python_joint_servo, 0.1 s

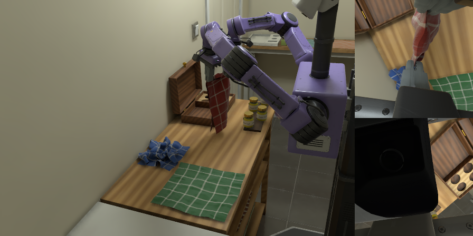R joints 141 45 72 112 -26 -112 43, 433 -152 1117, 20 -4 -98, 81 -56 19, 3. L joints 133 6 71 75 -19 -95 -34, 491 -72 1115, 12 -16 -98, -81 56 -19, 3. Torso joints 689. Base. Camera 63 1287 1642, 36 -82 -45, -93 -37 -7
right.servo_j([2.453, 0.779, 1.252, 1.953, -0.454, -1.951, 0.750])
right.gripper.move(0.003)
left.servo_j([2.313, 0.102, 1.247, 1.307, -0.336, -1.653, -0.599])
left.gripper.move(0.003)
torso.move(0.689)
base.move(0.000, 0.000, 0.000)

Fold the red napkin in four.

right.servo_j([2.400, 0.854, 1.290, 1.931, -0.520, -1.975, 0.527])
right.gripper.move(0.000)
left.servo_j([2.351, 0.042, 1.209, 1.268, -0.342, -1.591, -0.463])
left.gripper.move(0.004)
